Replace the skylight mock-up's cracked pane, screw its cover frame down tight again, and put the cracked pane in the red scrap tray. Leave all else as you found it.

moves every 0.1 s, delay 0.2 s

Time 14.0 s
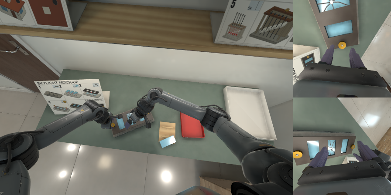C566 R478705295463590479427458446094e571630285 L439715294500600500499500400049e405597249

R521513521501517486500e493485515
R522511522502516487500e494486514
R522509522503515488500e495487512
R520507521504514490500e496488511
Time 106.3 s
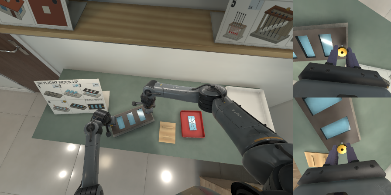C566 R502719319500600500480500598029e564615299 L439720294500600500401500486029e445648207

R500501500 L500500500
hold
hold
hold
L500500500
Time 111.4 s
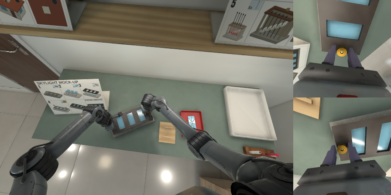C566 R502726319500600501416500446039e560645259 L439726293500600500549499413038e410618238

R500500500499451500500 L501500500501450500500
R500500500499450500500 L500500500500450500500
R500500500500450500500 L500500501500450500500
R501500501500451500500 L501500501500450500500
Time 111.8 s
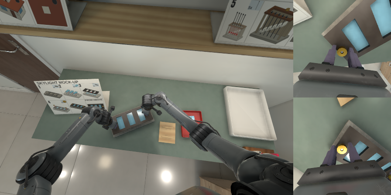C566 R502726319500600500478500402039e562641269 L439726293500600500596500472038e411623233

R500500500499451500500 L500500499500450500500e507514488
R499500500499450500500 L500500500500450500500
R500500500500450500500 L500500500500450500500
R500499500500451500500 L500500500500450501500
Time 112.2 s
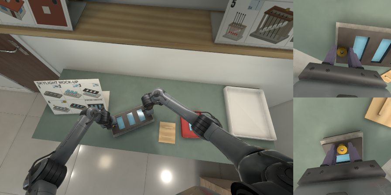C566 R502726319500600500553500415039e564635278 L439726294500600500588500548038e414629228

R500500500500451500500 L500500500500450501500
R500500500500450500500 L500500500500450500500
R500500500500450500500 L500500500500450500500
R500499500500450500500 L500500500500451500500
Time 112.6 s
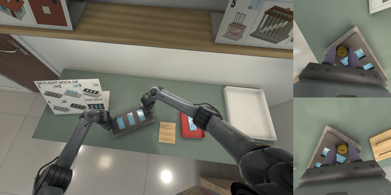C566 R502726319500600500597500476039e564630285 L439726294500600500529500596038e418634224

R500499500499450500500 L500500500500451500500e516514487
R500500500499450500500 L500501500500450500500
R500500500500450500500 L501501500500450500500
R500500500500451500500 L500500500500450501500
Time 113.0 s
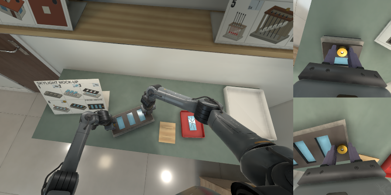C566 R502725319500600500586500551039e563624291 L439726294501600500454500589038e425639219

R499500500500451500500 L500500500500450501500
R500500500500450500500 L500500500500451500500
R500499500500450500500 L500500500500451500500
R500499500500453500480e498491507 L500500500500454501480
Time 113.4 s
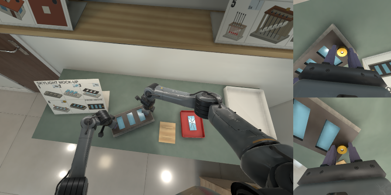C566 R502726319500600500526500597039e562619296 L439726294500600500405500531038e434644213

R500500500500470500500 L500500500500470501500
R500501500499488500500 L500500500500488500500
R499500500
hold
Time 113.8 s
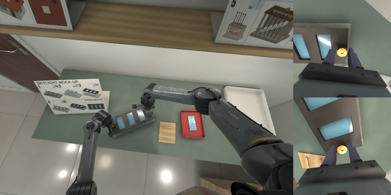C567 R504727317500600500470500595039e563618296 L442727291500600499403500475038e442648207

hold
hold
hold
hold
R500500500500522500500 L500500500501522500500
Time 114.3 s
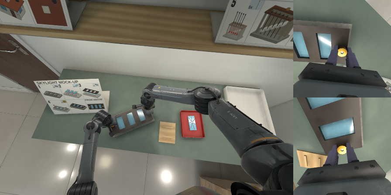C567 R504727317500600500468500595029e563618296 L442727291500600499403500474028e442648208

R500500500500543500500 L500500501501543500500
R500500500500549500500 L500500501500550500500
R500500500500550500500 L500500501500551501500
R500500500500550500500 L500500501500550500500
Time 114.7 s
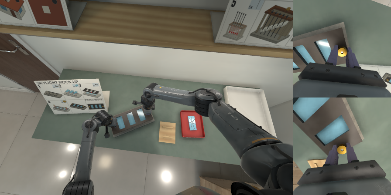C567 R504727317500600500520500598029e564621293 L442727291500600500403500525028e436645211

R500500499500550500500 L500500500500550500500
R500500499500550500500 L500500500501551500500
R500500499500550500500 L501500500500551500500
R500500499500550500500 L501500500500551500500
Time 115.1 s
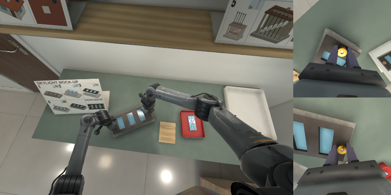C567 R504727317500600500583500556029e566626289 L441727291500600500448500586028e427641216

R500500499500550500500e500514485 L501500500500551500500
R499500499500550500500 L501500500500551500500
R499500499500550500500 L501500500500550500500
R499500499499550500500 L501500499500550500500
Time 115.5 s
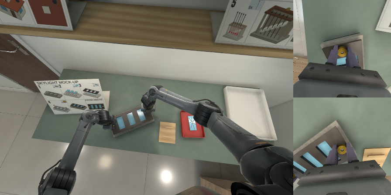C566 R502726319500600500598500481029e565630285 L439726294500600500525500597028e418633225

R499500499499550500500 L501500499500550500500
R499500499500550500500 L501500499500550500500
R499500499500550500500 L501500499500550500500
R498500500500550500500 L500500499500550500500
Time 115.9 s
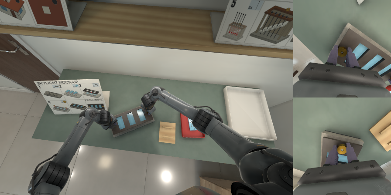C566 R502726319500600500557500418028e564635278 L439726294500600500585500552028e414628229

R498500500500550500500 L500500499500550500500
R498500500500550501500 L500500499500550500500
R498500500500550501500 L500500499500550500500
R498500500500550501500 L500500499500550500500
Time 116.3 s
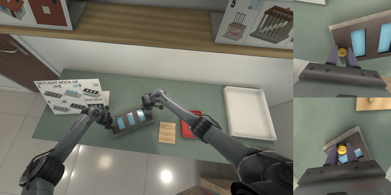C566 R502726319500600500483500401028e563641270 L439726294500600500597500477028e411622234

R498500500500550501500 L500500499500550500500e497491508
R498500501500550500500 L500500499500550500500
R499500501500550500500 L499500499500550500500
R499500501501550501500 L499500499500550500500
